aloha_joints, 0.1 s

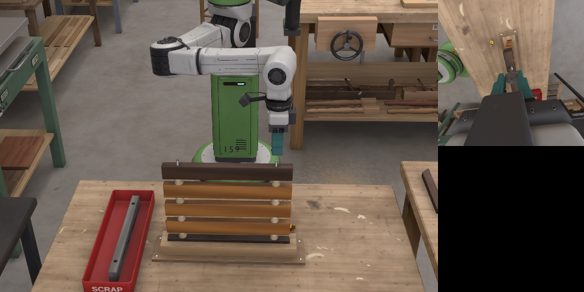R joints 30 96 -82 108 98 -96 -12, 832 145 1111, 0 0 -100, 100 0 0, 27. Torso joints 451. Base. Camera 2206 87 1967, -85 -6 -53, -6 100 -2
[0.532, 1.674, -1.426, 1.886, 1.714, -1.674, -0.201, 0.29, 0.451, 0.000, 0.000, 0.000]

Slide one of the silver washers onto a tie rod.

[0.531, 1.662, -1.437, 1.891, 1.700, -1.667, -0.198, 0.00, 0.451, 0.000, 0.000, 0.000]
